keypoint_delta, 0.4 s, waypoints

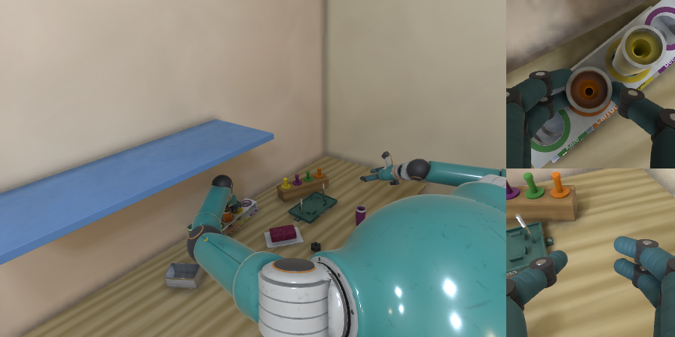R 415 599 998, -37 49 79, 91 0 42, 43, tips 0 -30 145, 12 29 147, -12 30 147. L -190 661 935, -12 84 52, 98 2 19, 30, tips 0 23 145, 12 -24 146, -12 -24 147. Base. Camera 745, -5 45 89, 99 12 0

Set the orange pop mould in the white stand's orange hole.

R500500500496501498504501502t500500500i500500500m500500500 L500499500508500501492500498t500505500i500495500m500495500
